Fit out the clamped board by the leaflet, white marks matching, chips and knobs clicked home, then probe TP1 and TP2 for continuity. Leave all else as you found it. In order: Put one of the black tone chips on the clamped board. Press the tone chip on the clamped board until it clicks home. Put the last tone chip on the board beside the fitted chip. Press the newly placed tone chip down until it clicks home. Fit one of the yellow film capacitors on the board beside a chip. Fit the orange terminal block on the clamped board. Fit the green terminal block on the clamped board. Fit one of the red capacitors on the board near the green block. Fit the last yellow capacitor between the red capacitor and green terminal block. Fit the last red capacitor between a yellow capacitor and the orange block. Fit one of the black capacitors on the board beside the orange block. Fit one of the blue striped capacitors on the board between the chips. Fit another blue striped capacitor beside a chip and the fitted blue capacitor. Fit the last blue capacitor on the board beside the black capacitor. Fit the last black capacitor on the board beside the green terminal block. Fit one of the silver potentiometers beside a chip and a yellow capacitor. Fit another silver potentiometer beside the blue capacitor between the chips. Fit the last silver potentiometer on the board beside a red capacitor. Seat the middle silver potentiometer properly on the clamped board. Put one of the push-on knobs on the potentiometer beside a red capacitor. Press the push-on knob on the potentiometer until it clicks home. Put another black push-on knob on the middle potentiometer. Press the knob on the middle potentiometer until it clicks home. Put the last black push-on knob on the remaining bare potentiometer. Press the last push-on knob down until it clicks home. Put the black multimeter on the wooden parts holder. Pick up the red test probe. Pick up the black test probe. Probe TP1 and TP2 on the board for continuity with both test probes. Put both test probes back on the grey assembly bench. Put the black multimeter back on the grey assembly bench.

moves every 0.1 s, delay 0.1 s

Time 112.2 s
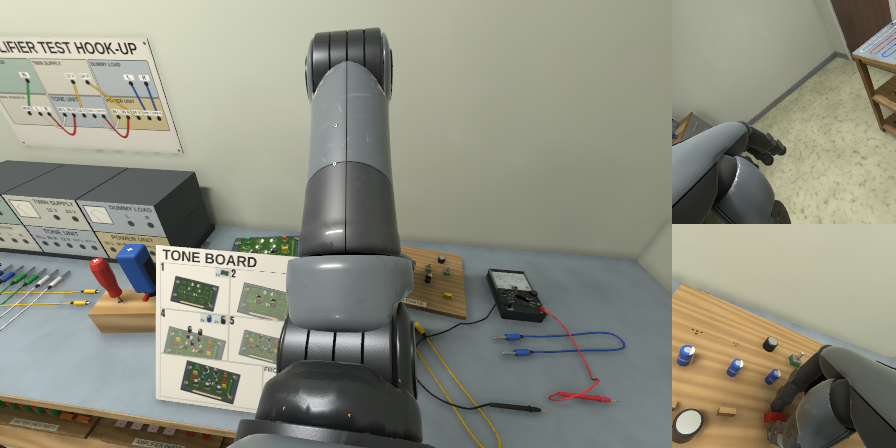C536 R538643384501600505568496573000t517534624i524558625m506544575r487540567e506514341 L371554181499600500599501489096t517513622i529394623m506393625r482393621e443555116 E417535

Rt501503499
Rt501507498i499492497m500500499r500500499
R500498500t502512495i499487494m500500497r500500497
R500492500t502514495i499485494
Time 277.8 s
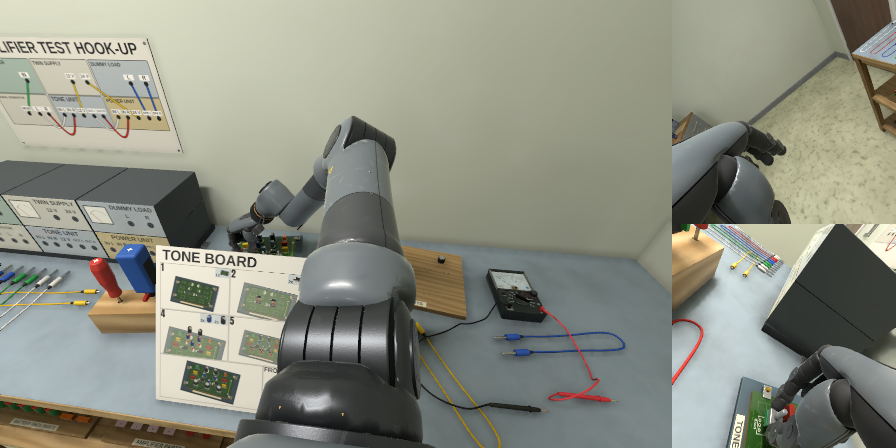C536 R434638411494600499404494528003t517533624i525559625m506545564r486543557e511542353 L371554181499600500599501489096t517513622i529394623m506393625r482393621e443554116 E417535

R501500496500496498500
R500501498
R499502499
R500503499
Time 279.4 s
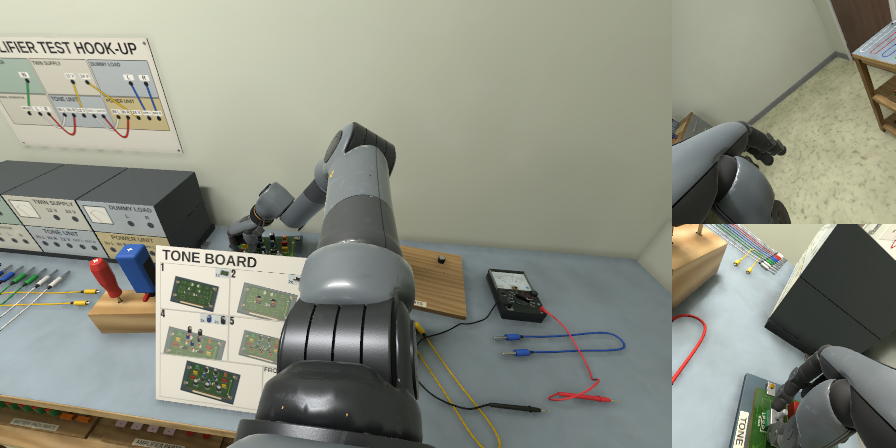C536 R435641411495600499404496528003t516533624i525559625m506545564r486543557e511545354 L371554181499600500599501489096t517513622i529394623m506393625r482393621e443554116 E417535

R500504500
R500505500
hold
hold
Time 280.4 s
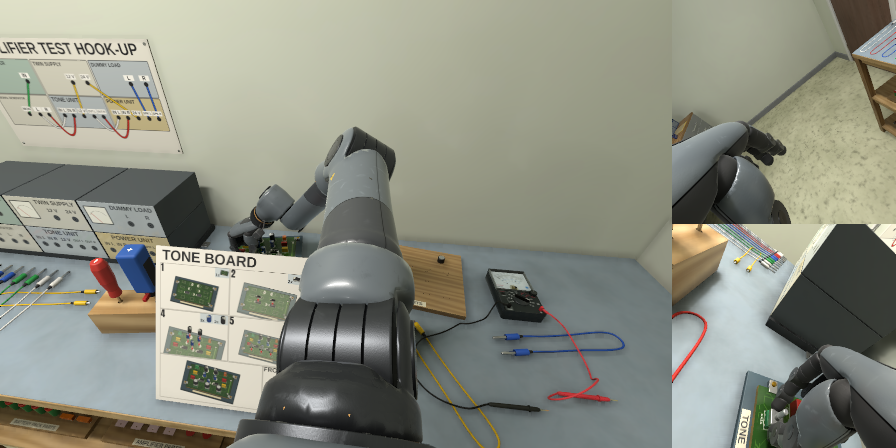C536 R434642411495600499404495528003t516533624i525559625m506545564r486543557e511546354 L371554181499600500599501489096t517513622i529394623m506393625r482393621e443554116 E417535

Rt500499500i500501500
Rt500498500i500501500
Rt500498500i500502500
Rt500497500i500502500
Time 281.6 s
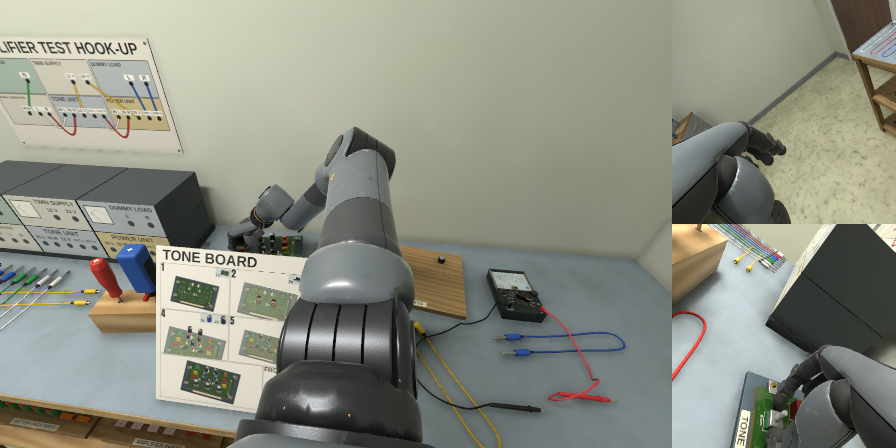C536 R434642411495600499404495528011t516528623i525566625m506544574r487540565e511546354 L371554181499600500599501489096t517513622i529394623m506393625r482393621e443554116 E417535

R501495499
R500488500
R501481500t500503499
R506478500t500505499
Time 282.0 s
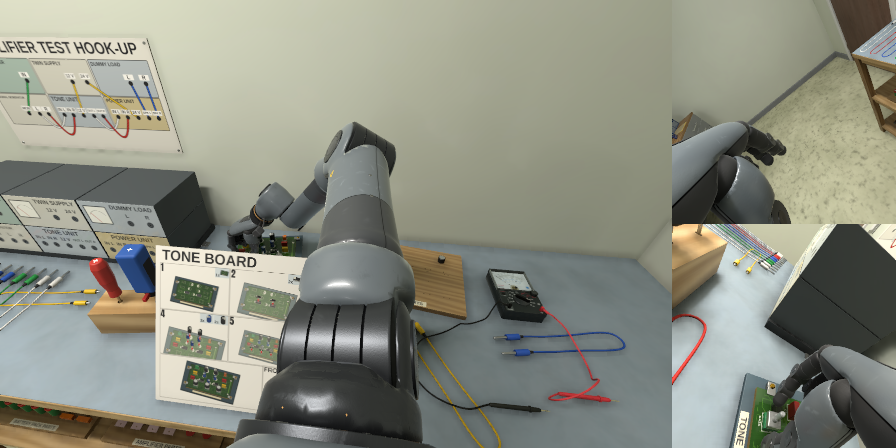C536 R434640411495600499404496528017t517521625i525566625m506544574r487540567e511544353 L371554181499600500599501489096t517513622i529394623m506393625r482393621e443554116 E417535

R512480500
R521488499
R529497500499499500500
R529502500
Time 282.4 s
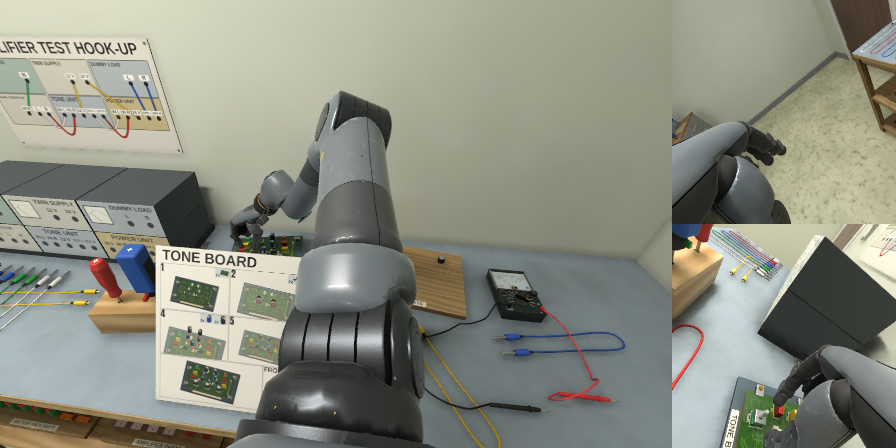C536 R440632411495600499404495528013t517526624i525566625m506544574r487540567e508532351 L371554181499600500599501489096t517513622i529394623m506393625r482393621e443554116 E417535

R523504500499500501500
R513503500
hold
hold
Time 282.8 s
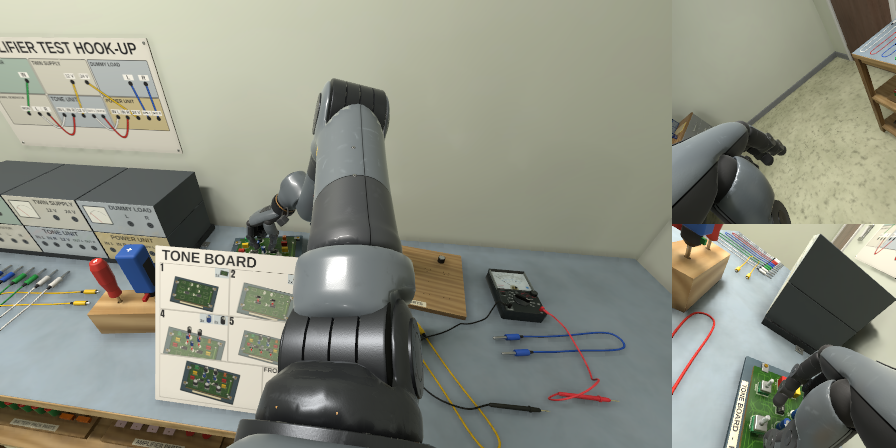C536 R449633411493600498404494527013t517526624i525566625m506544574r487540567e507528349 L371554181499600500599501489096t517513622i529394623m506393625r482393621e443554116 E417535

hold
R497506499
R495512498501500499500
R496515498
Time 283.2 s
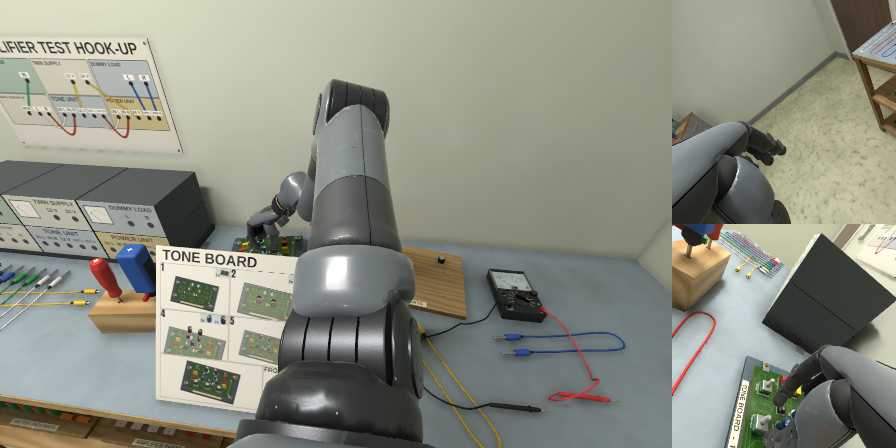C536 R449634411494600498404494527012t517526624i525566625m506544574r487540567e507529350 L371554181499600500599501489096t517513622i529394623m506393625r482393621e443554116 E417535

R498514499
R500512500
R500508500
R500504500
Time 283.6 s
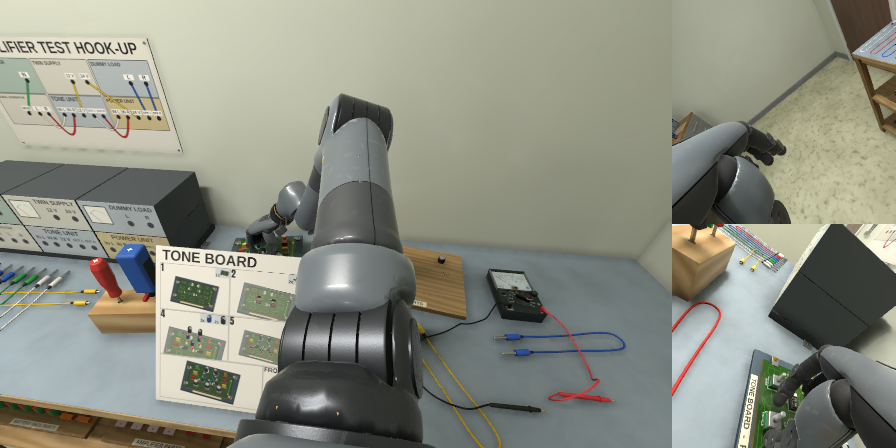C536 R448640410494600499404495527012t517526624i525566625m506544574r487540567e509534351 L371554181499600500599501489096t517513622i529394623m506393625r482393621e443554116 E417535

hold
hold
hold
R501499500
hold
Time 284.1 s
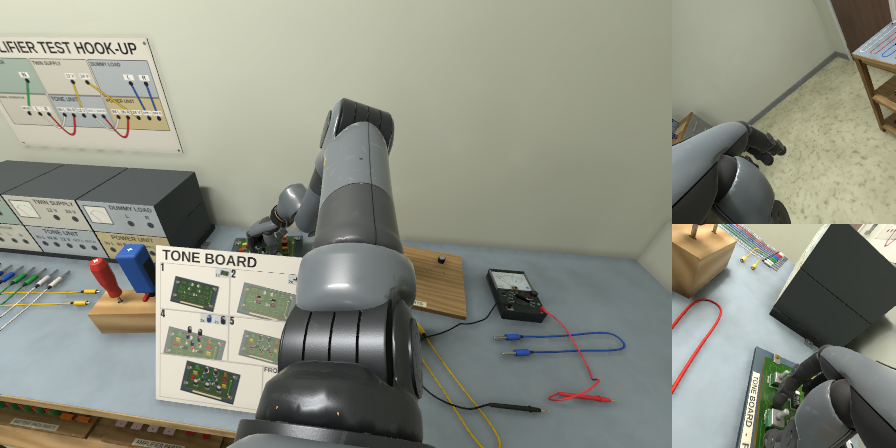C536 R448641410494600499404495527012t517526624i525566625m506544574r487540567e509535352 L371554181499600500599501489096t517513622i529394623m506393625r482393621e443554116 E417535

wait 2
Rt499504500i499495500
hold
Rt500504500
Rt500504500i499495500
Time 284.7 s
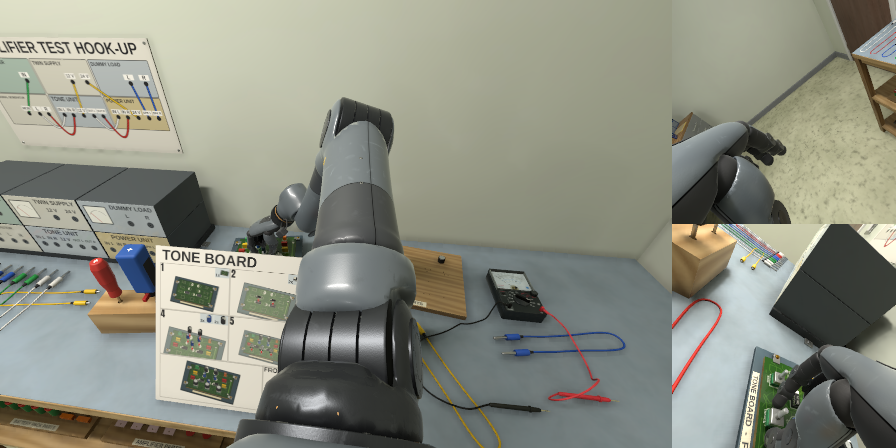C536 R448641410494600499404495527008t517529624i525563625m506544574r487540567e509535352 L371554181499600500599501489096t517513622i529394623m506393625r482393621e443554116 E417535

Rt500504500i499495500
Rt500502500i500497500
Rt501503499i500496498
Rt501508498i499493497m500500498r500500497
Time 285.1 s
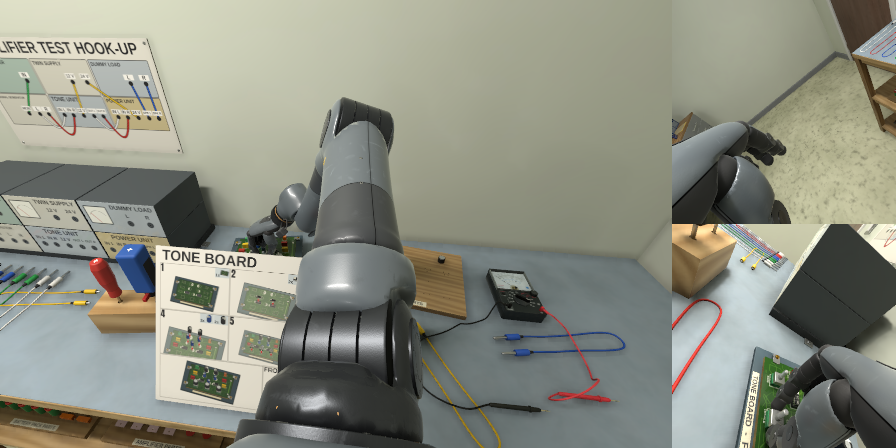C536 R448641410494600499404495527005t516531624i525560626m506544574r487540567e509535352 L371554181499600500599501489096t517513622i529394623m506393625r482393621e443554116 E417535

Rt501511497i499490496m500500497
Ri499491497r500500497
Rt502511497i499490497m500500497r500500497
Rm500500497r500500497
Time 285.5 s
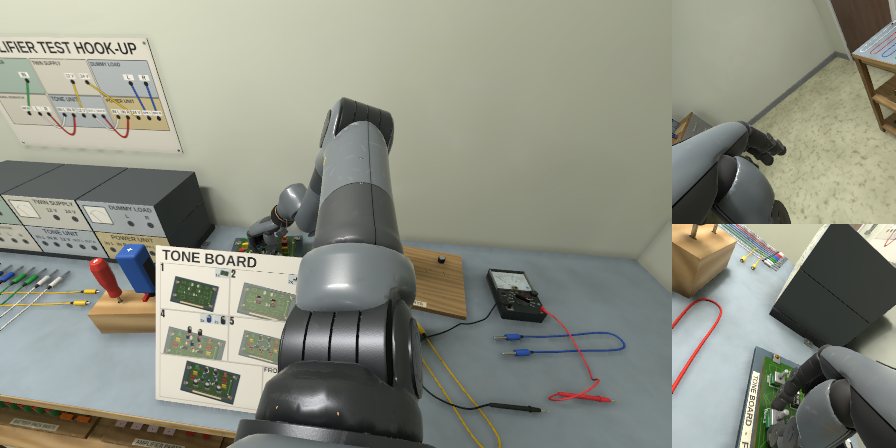C536 R448641410494600499404495527003t516532623i525559625m506544572r487540564e509535351 L371554181499600500599501489096t517513622i529394623m506393625r482393621e443554116 E417535

Rm500500497r500500497
hold
Rt503510497m500500497r500500497
R500499500
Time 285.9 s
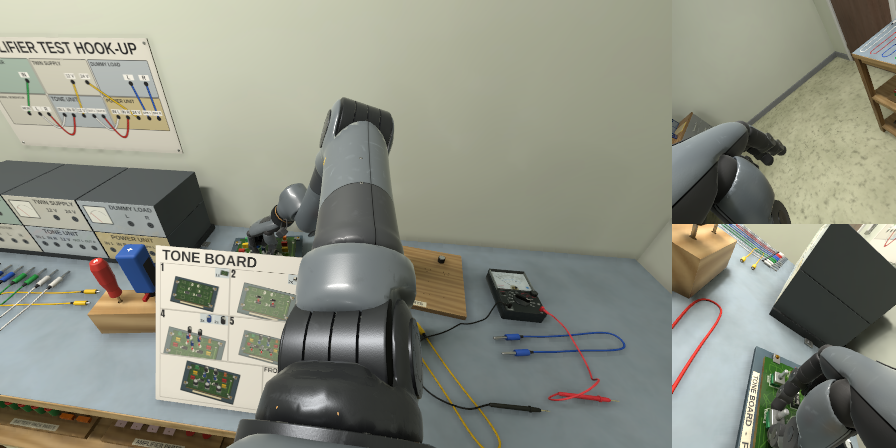C536 R448641410494600499404495527003t516532623i525559625m506544569r487540560e509535352 L371554181499600500599501489096t517513622i529394623m506393625r482393621e443554116 E417535

R500497500
R500497501i499489496m500500497r500501498
R499498501499502500500
R497499502499503501500
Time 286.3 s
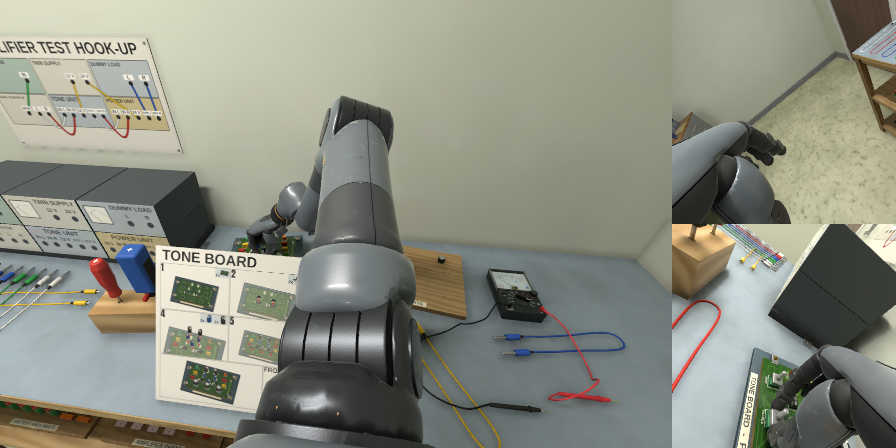C536 R448640411494600499404495528003t516532623i525559625m506544565r487541557e509534351 L371554181499600500599501489096t517513622i529394623m506393625r482393621e443554116 E417535

R496499503500504501500m500501499r500502499
R496499502500503501500
hold
hold
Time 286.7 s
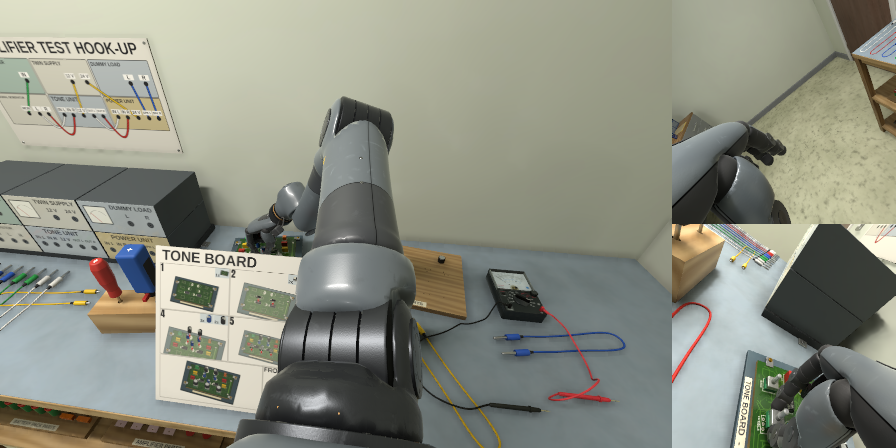C536 R446640411493600498405494532003t516532623i525559625m506545564r486543556e509535351 L371554181499600500599501489096t517513622i529394623m506393625r482393621e443554116 E417535

hold
R500502500500499501500
R500503500
R500503500500499501500
R500502500
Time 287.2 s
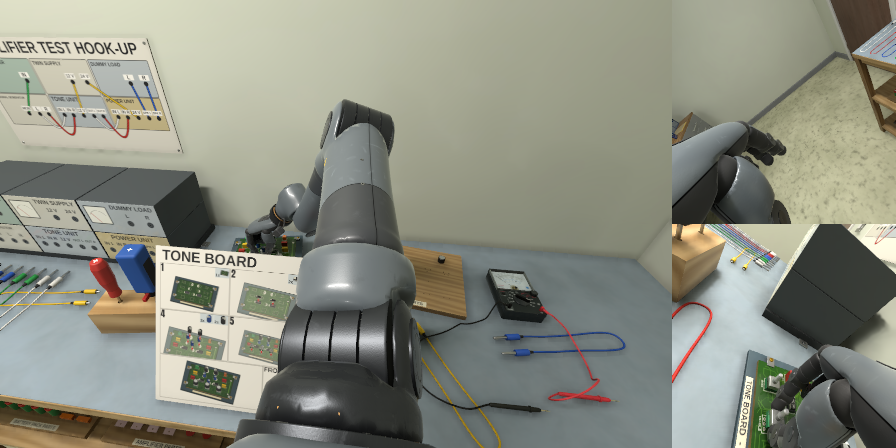C536 R446641411492600498405493531003t516532623i525559625m506545564r486543556e510536352 L371554181499600500599501489096t517513622i529394623m506393625r482393621e443554116 E417535

R500502500
R500503500
R500504500
R501505500
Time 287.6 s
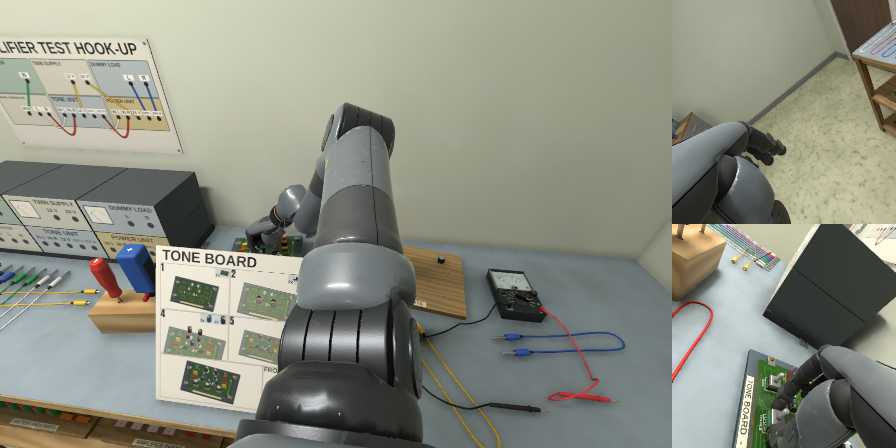C536 R446641412491600498405492531003t516532623i525559625m506545564r486543556e510537352 L371554181499600500599501489096t517513622i529394623m506393625r482393621e443554116 E417535

R501505500
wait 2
R501501500
R501498500
R500496500
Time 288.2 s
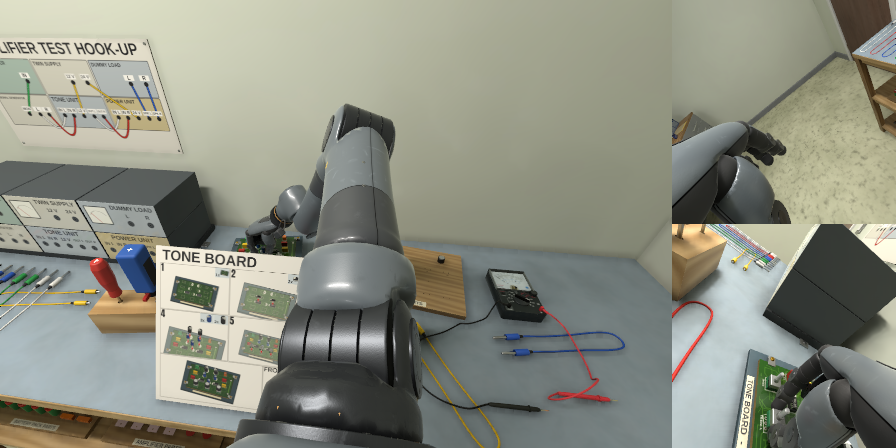C536 R446641412491600498405492531003t516532623i525559625m506545564r486543556e510537352 L371554181499600500599501489096t517513622i529394623m506393625r482393621e443554116 E417535

R500495500t504510497
R500496500
hold
R500499500
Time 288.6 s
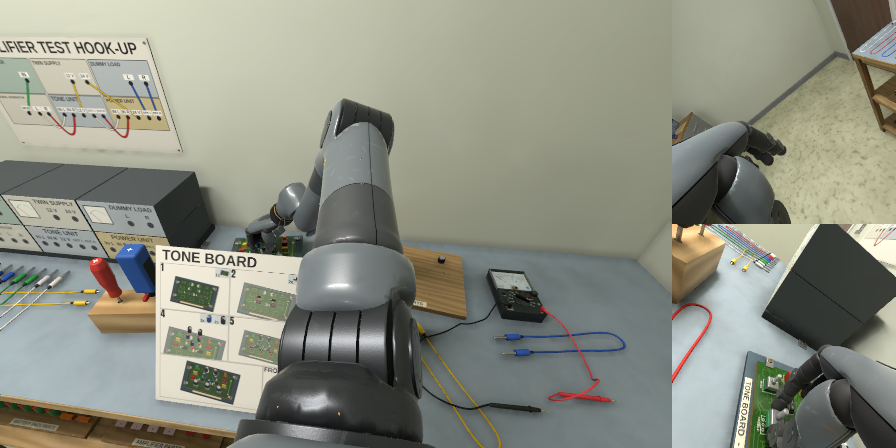C536 R446640411492600498405493531004t517532623i525559625m506545564r486543556e509535352 L371554181499600500599501489096t517513622i529394623m506393625r482393621e443554116 E417535

hold
hold
R501501500501497500500
R501502499502495501500
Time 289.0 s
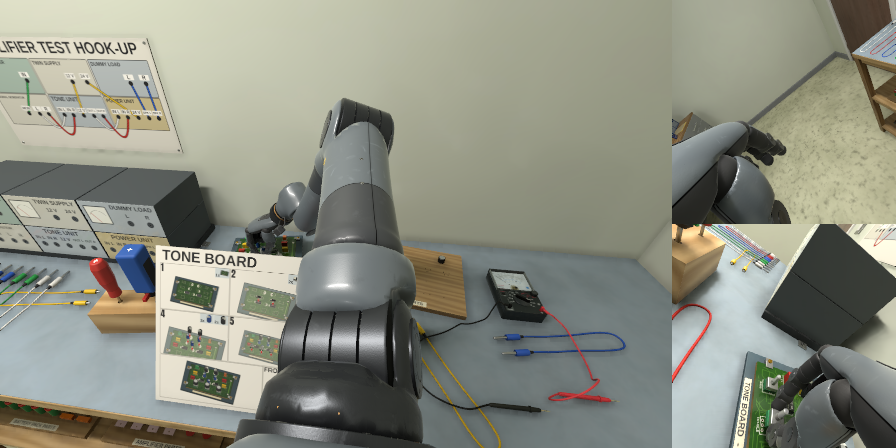C536 R446640411492600498405493531004t517532623i525559625m506545564r486543556e509535351 L371554181499600500599501489096t517513622i529394623m506393625r482393621e443554116 E417535

R501502500501496501500
R500503500
R500503500500499500500
R500503500
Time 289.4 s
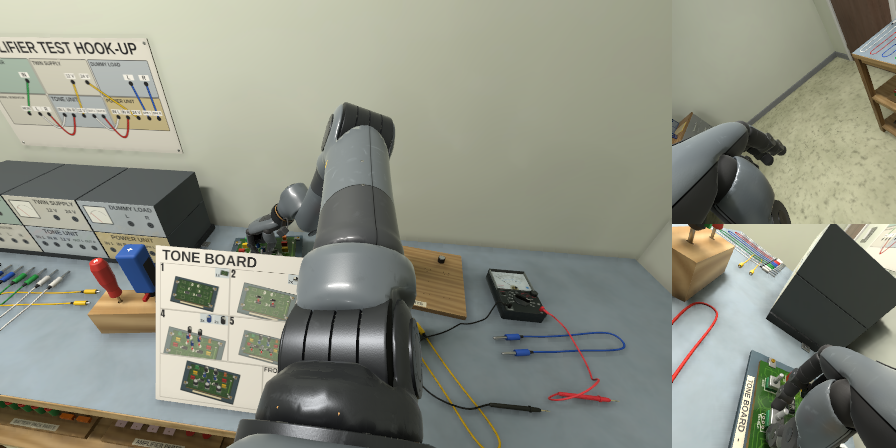C536 R446641412491600499404491526004t517532623i525559625m506545564r486543556e510537352 L371554181499600500599501489096t517513622i529394623m506393625r482393621e443554116 E417535

R500503500
R500504500
R500503500
hold
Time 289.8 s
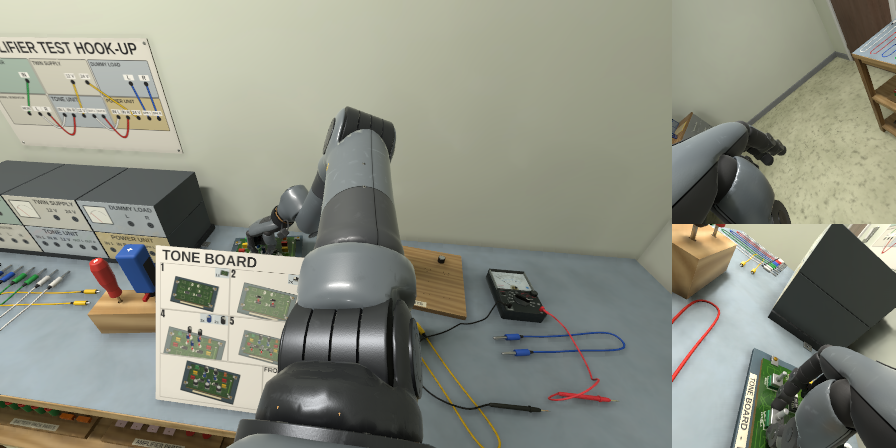C536 R446642412491600499404491525004t517532623i525559625m506545564r486543556e510538353 L371554181499600500599501489096t517513622i529394623m506393625r482393621e443554116 E417535

hold
R500499500
R500496500
R500494500
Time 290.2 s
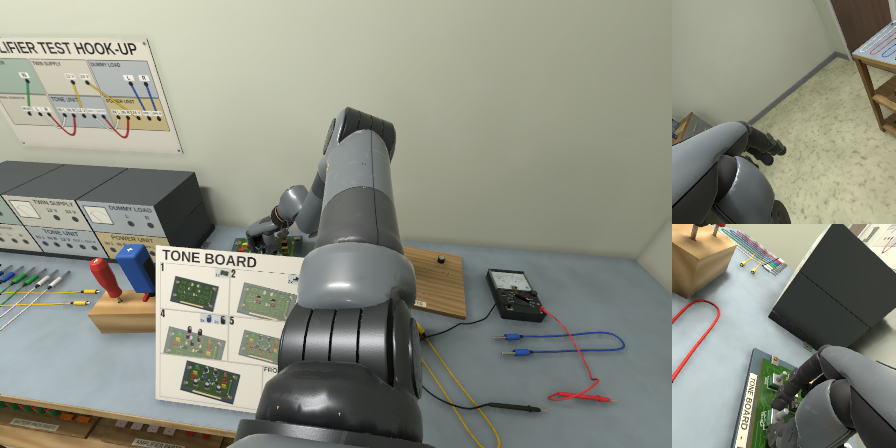C536 R446642412491600499404491525004t517532623i525559625m506545564r486543556e510538352 L371554181499600500599501489096t517513622i529394623m506393625r482393621e443554116 E417535

R500494500t501510497
hold
hold
R500500500
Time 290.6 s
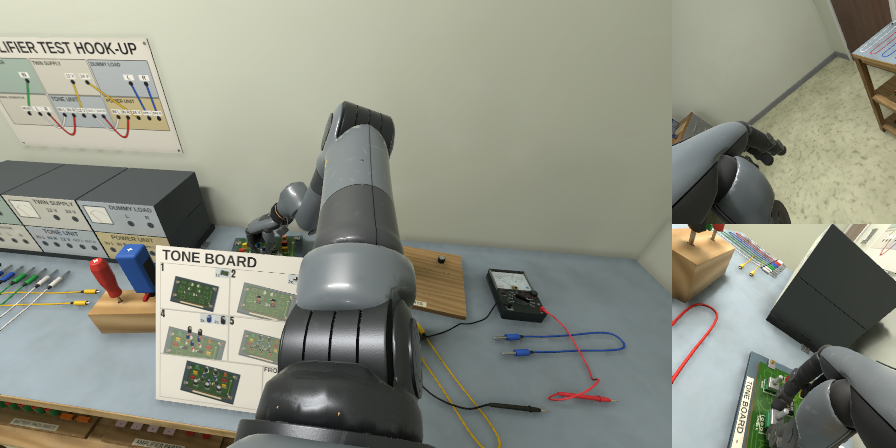C536 R446640412491600499404491525004t516532623i525559625m506545564r486543556e510536352 L371554181499600500599501489096t517513622i529394623m506393625r482393621e443554116 E417535

hold
hold
R500501500500501500500
R500503500499502501500
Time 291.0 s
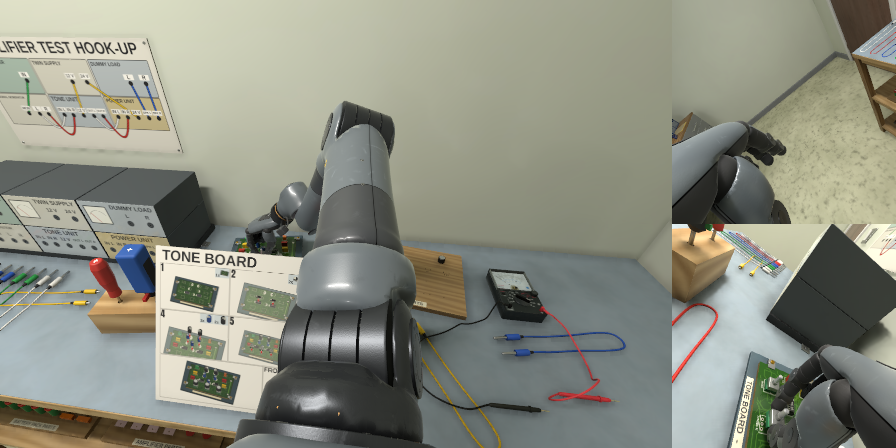C536 R446640412491600499404491525003t516532623i525559625m506545564r486543556e510536352 L371554181499600500599501489096t517513622i529394623m506393625r482393621e443554116 E417535

R500504500499502501500
R500503500
R500502500
R500503499
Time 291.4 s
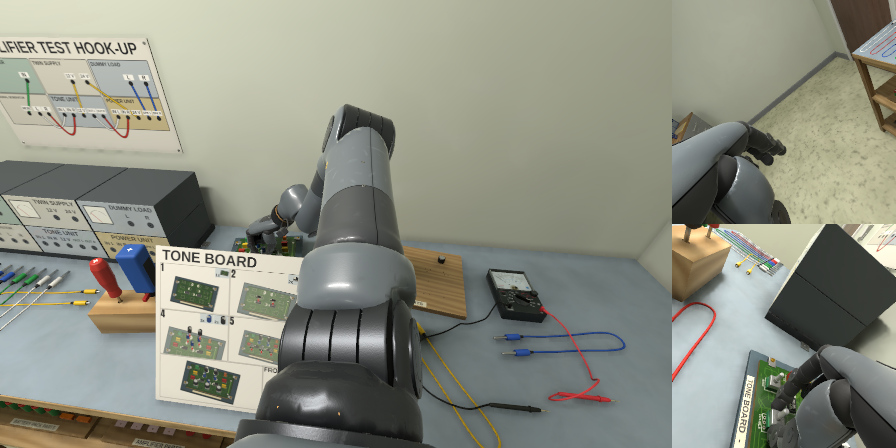C536 R446641412490599499404491527003t516532623i525559625m506545564r486543556e510537352 L371554181499600500599501489096t517513622i529394623m506393625r482393621e443554116 E417535

R500504499
R500505500
hold
hold
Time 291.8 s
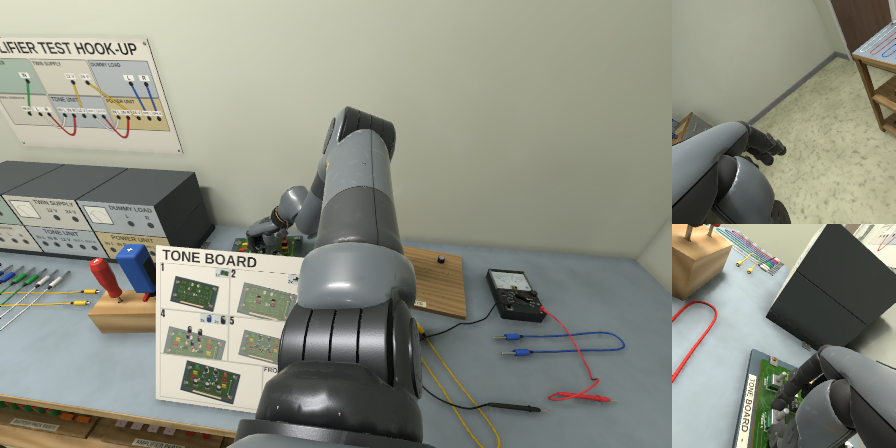C536 R446642412490599499404491527003t516532623i525559625m506545564r486543556e510538353 L371554181499600500599501489096t517513622i529394623m506393625r482393621e443554116 E417535

hold
R500500501
R500496501
R500494501t503510498
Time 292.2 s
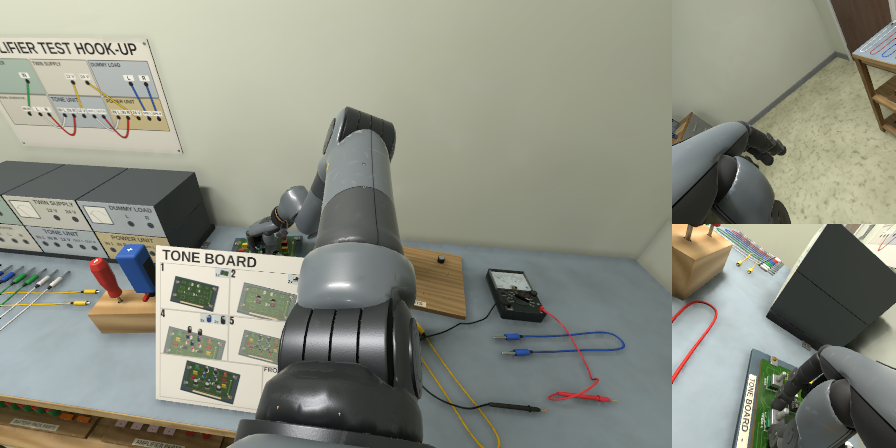C536 R446642412490600499404491527003t516532623i525559625m506545564r486543556e510538353 L371554181499600500599501489096t517513622i529394623m506393625r482393621e443554116 E417535

R500494500
R501496499
hold
R500500500
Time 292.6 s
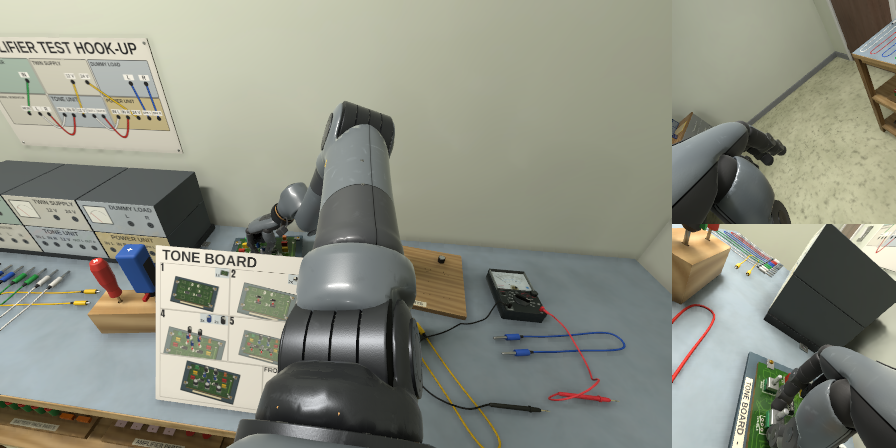C536 R446640412490599499404491527004t516532623i525559625m506545564r486543556e510536352 L371554181499600500599501489096t517513622i529394623m506393625r482393621e443554116 E417535

hold
hold
R499502500500500499500
R499504500499499499500
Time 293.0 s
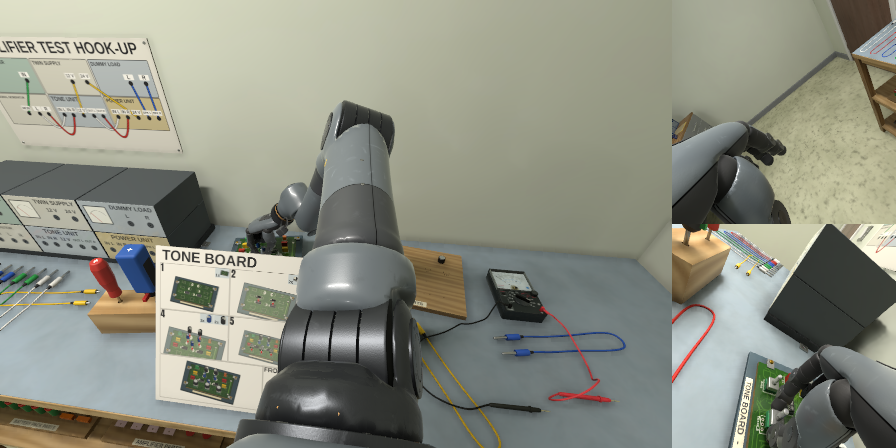C536 R446640411490599499404491527004t516532623i525559625m506545564r486543556e510536352 L371554181499600500599501489096t517513622i529394623m506393625r482393621e443554116 E417535

R500504500499499499500
R500504501
R500505500
R501506500
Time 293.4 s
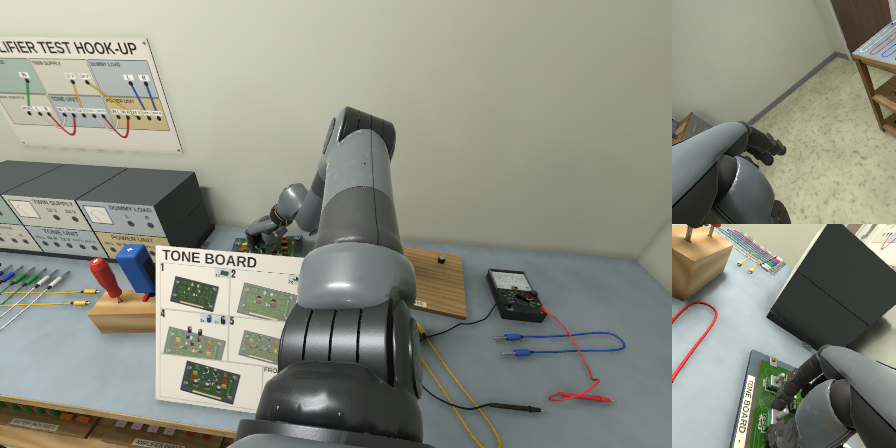C536 R446641412491600498404492527004t517532623i525558625m506545564r486543556e510539352 L371554181499600500599501489096t517513622i529394623m506393625r482393621e443554116 E417535

R501506500
hold
hold
hold
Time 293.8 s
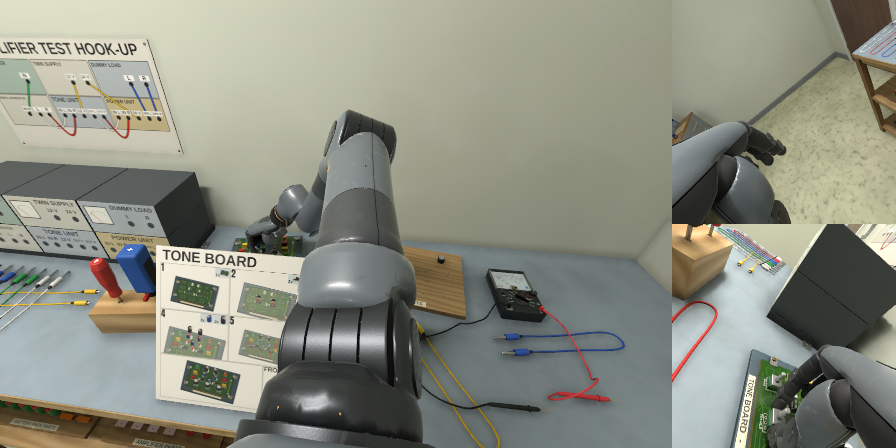C536 R446642412491600498404492527003t516532623i525558625m506545564r486543556e511539353 L371554181499600500599501489096t517513622i529394623m506393625r482393621e443554116 E417535

R501501500
R501497500
R500496500
R500495500
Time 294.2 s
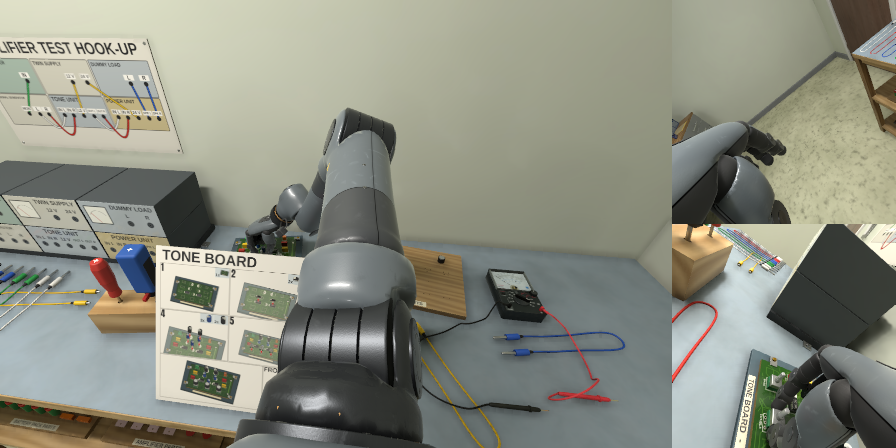C536 R446641412492600498404492527004t516532623i525558625m506545564r486543556e510538352 L371554181499600500599501489096t517513622i529394623m506393625r482393621e443554116 E417535

hold
hold
R500499500
hold
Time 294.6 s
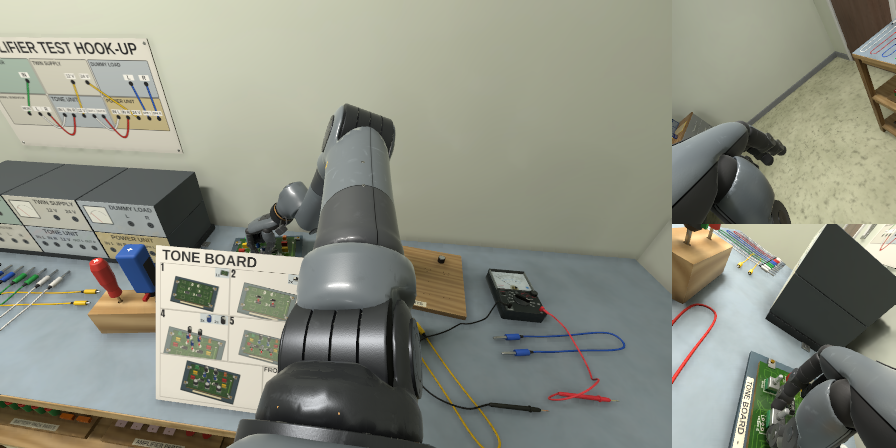C536 R446640412492600498404492527004t516532623i525558625m506545564r486543556e510537352 L371554181499600500599501489096t517513622i529394623m506393625r482393621e443554116 E417535

R500500500
R501502500501499501500
R501504499
R500504499
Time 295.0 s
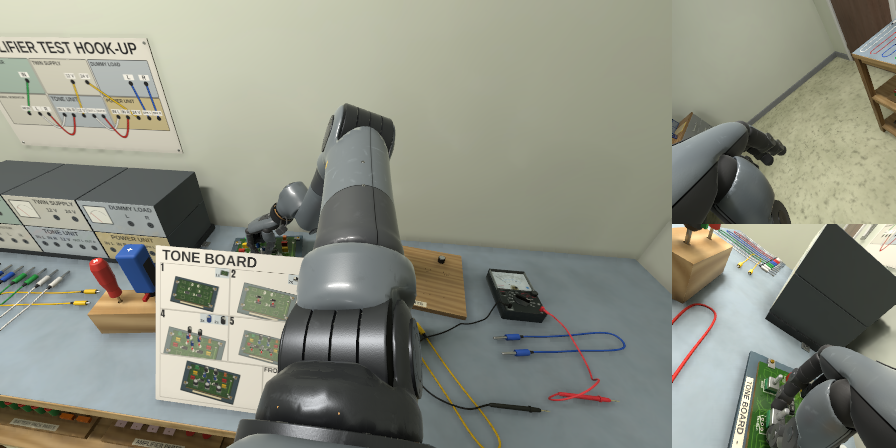C536 R446640412491600498404492526004t516532623i525558625m506545564r486543556e510537352 L371554181499600500599501489096t517513622i529394623m506393625r482393621e443554116 E417535

R500503500
R500504500
R500505500
hold
